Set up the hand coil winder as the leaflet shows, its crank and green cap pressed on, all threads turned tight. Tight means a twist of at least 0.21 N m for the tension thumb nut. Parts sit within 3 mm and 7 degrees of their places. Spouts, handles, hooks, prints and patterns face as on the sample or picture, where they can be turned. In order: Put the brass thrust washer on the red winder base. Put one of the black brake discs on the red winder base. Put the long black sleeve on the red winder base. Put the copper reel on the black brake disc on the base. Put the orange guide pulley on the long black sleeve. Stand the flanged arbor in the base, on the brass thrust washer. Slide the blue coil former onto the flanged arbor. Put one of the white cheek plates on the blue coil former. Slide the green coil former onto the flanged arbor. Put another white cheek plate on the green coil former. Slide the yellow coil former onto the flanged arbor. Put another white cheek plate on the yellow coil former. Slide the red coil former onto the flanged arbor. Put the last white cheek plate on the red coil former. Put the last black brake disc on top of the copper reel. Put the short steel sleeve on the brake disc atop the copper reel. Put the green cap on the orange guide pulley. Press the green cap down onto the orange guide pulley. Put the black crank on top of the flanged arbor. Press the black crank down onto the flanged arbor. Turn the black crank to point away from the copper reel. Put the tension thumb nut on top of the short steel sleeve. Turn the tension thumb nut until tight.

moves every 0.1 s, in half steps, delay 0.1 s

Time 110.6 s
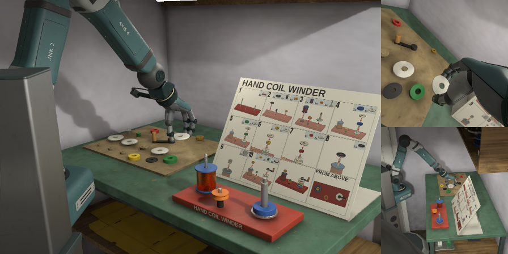C516 R493600560501600502569498572051t515514624i524579625m507580625e432486492

R572484414499526498500
R572482414499526498500
R572484412497526499500
R569484411497526499500
R567482410499526498500
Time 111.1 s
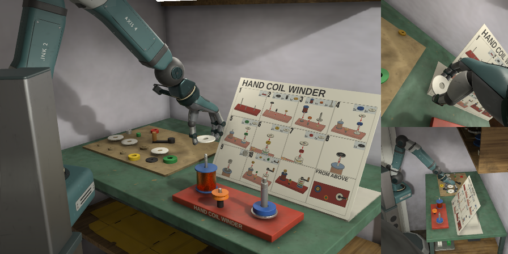C516 R511595538501600501585499553051t515514624i524579625m507580625e433485484

R563482407499526498500
R562484403498524501500
R560484404498524501500
R558482402499524498500
R553482400499524498500
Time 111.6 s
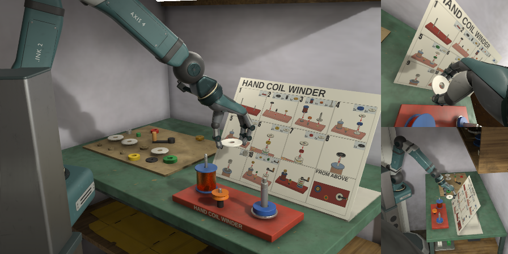C516 R527591514501600501595499531051t515514624i524579625m507580625e434485479

R548484397498524501500
R543484395498524501500
R536484393499524498500
R527484392499524498500
R518484397500522500500
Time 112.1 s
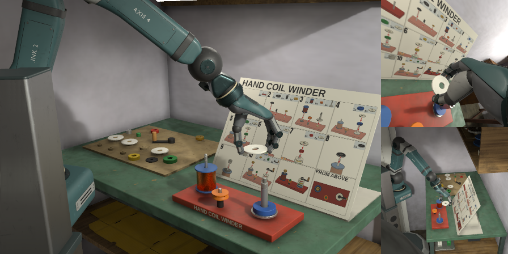C516 R539586484502600501600498507051t515514624i524579625m507580625e436485473

R510490406498520501500
R504500431498514501500
R500508458499508498500
R501506478499504498500
R499502492
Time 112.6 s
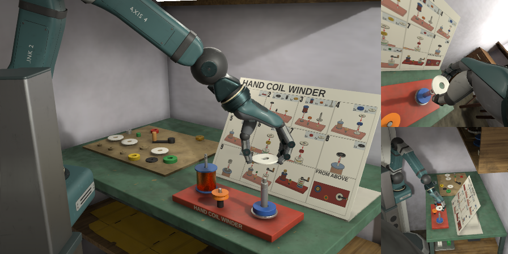C516 R540585470502600500600498495051t515514624i524579625m507580625e436485471

hold
hold
hold
R499522498
R499546498
R500554500
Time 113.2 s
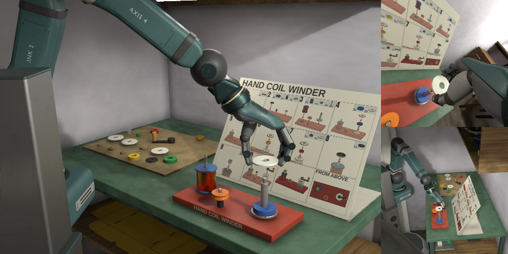C516 R540587469502600500600498495051t515514624i524579625m507580625e437485470

R500550500
R500538500
R500524500
hold
Rt501518497i499491499m500491498
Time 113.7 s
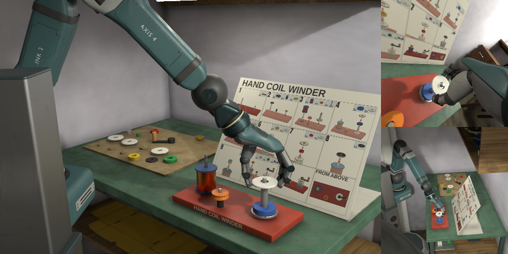C516 R540599469502600500600498495047t515516624i524578625m507578625e445488470

Rt500511498i500493499m500493499
Rt500508499i500493499m500494500
Rt500508499m500494500
R502500499t500509498i500495500m500495500
Rt500510497i500495499m500495499
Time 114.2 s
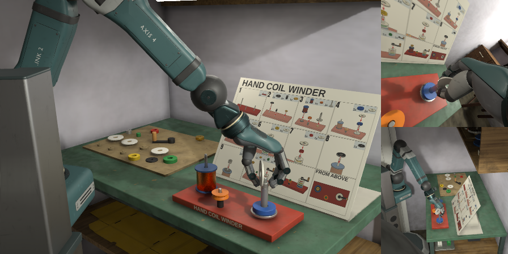C516 R540599469502600500600498495017t516532622i523564624m506565623e445488470

R502500499t501510497m500496499
Rt501511497i500496499m500497499
Rm500497500
Ri499495499
Rt501512497
Ri499494499m499497499
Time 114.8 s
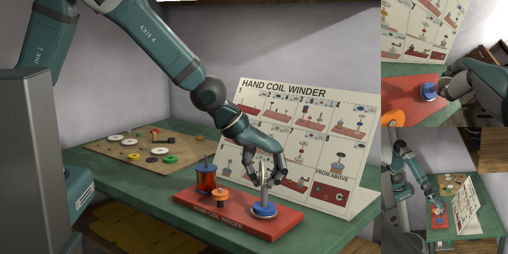C516 R539599469502600500600498495012t516533623i523562624m507560623e445488470

Rt501513496
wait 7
Rt500513496i499494498
hold
hold
Rt501513496
